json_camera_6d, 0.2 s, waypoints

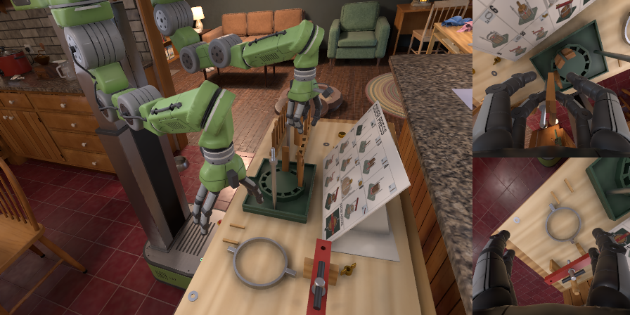R -16 118 593, 11 81 58, 84 -39 38, 126, tips 18 -74 147, 18 74 147, -18 74 147, -18 -74 147. L 213 -106 825, 11 81 57, -77 43 -47, 46, tips 18 31 147, 18 -31 146, -18 -11 147, -18 12 147. Base. Camera 668, -11 -81 -58
{"right": {"position": [-0.016, 0.118, 0.593], "rotation": [-0.533, -0.446, 0.719, 0.839, -0.387, 0.383], "gripper": 0.126, "thumb": [0.018, -0.074, 0.147], "index": [0.018, 0.074, 0.147], "middle": [-0.018, 0.074, 0.147], "ring": [-0.018, -0.074, 0.147]}, "left": {"position": [0.213, -0.106, 0.825], "rotation": [0.634, 0.386, -0.670, -0.766, 0.434, -0.474], "gripper": 0.046, "thumb": [0.018, 0.031, 0.147], "index": [0.018, -0.031, 0.146], "middle": [-0.018, -0.011, 0.147], "ring": [-0.018, 0.012, 0.147]}, "base": [0.000, 0.000, 0.000]}

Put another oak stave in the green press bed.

{"right": {"position": [-0.016, 0.118, 0.593], "rotation": [-0.533, -0.445, 0.719, 0.839, -0.386, 0.383], "gripper": 0.126, "thumb": [0.018, -0.074, 0.147], "index": [0.018, 0.074, 0.147], "middle": [-0.018, 0.074, 0.147], "ring": [-0.018, -0.074, 0.147]}, "left": {"position": [0.208, -0.079, 0.837], "rotation": [0.633, 0.387, -0.670, -0.766, 0.434, -0.474], "gripper": 0.046, "thumb": [0.018, 0.031, 0.147], "index": [0.018, -0.031, 0.146], "middle": [-0.018, 0.001, 0.141], "ring": [-0.018, 0.000, 0.142]}, "base": [0.000, 0.000, 0.000]}
